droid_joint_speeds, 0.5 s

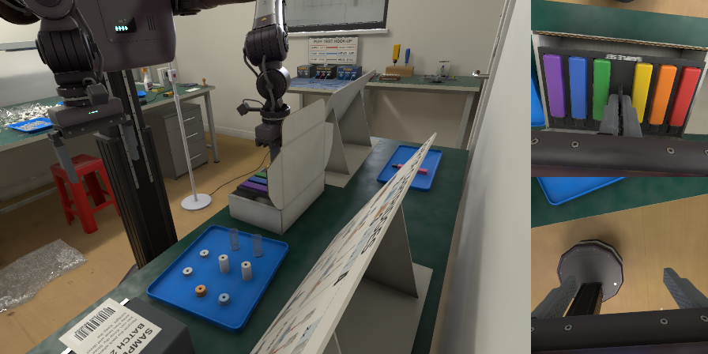R joints -43 131 25 131 -52 6 156, 360 -260 1004, 0 0 -100, 0 -100 0, 110. L joints 92 12 -120 74 -62 9 159, 530 71 905, 0 0 -100, -9 100 0, 3. Torso joints 822. Base. Camera 954 -471 1232, -58 67 -46, 78 63 -6

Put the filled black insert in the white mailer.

[0.00, 0.00, 0.00, 0.00, 0.00, 0.00, 0.00, 0.00, -0.28, -0.08, 0.01, -0.28, 0.09, -0.11, -0.15, 1.00, 0.001, 0.000, 0.000, 0.000]
